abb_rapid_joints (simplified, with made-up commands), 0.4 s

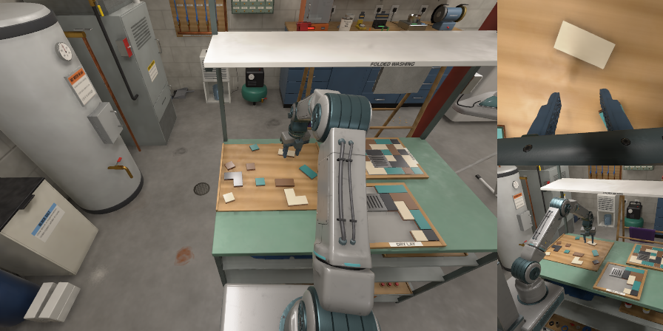R joints 6 51 5 75 -3 49 -17, 700 -25 68, 8 2 -100, 27 -96 0, 48. Torso joints 545. Base. Camera 4 152 717, 69 1 -72, 2 -100 0
MoveAbsJ [5.7,50.8,4.9,75.4,-2.8,49.5,-16.6], v10, fine, tool0;
g_MoveTo 48.0;
Set_torso [544.6];
Set_base [0.0,0.0,0.0];

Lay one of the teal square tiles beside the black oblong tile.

MoveAbsJ [-2.2,59.3,5.4,58.2,-3.5,57.0,-12.3], v300, fine, tool0;
Set_base [0.2,0.0,0.0];
